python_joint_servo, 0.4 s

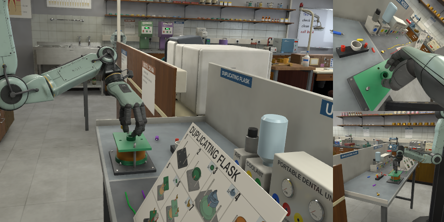R joints 31 -1 111 -40 -106 76, 340 -303 120, -3 -1 -100, -50 -87 2, 38, tips 20 28 149, 31 84 150, 9 85 149, -13 49 80. Torso joints 821. Base. Camera -638 -717 465, 93 28 -25, 29 -96 3
arm.servo_j([0.540, -0.025, 1.942, -0.696, -1.846, 1.328])
arm.gripper.move(0.038)
arm.move_thumb(0.020, 0.028, 0.149)
arm.move_index(0.031, 0.084, 0.150)
arm.move_middle(0.009, 0.085, 0.149)
arm.move_ring(-0.013, 0.049, 0.080)
torso.move(0.821)
base.move(0.000, 0.000, 0.000)

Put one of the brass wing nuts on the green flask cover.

arm.servo_j([0.539, -0.020, 1.962, -0.701, -1.867, 1.310])
arm.move_index(0.031, 0.085, 0.150)
arm.move_middle(0.009, 0.086, 0.149)
arm.move_ring(-0.014, 0.049, 0.079)
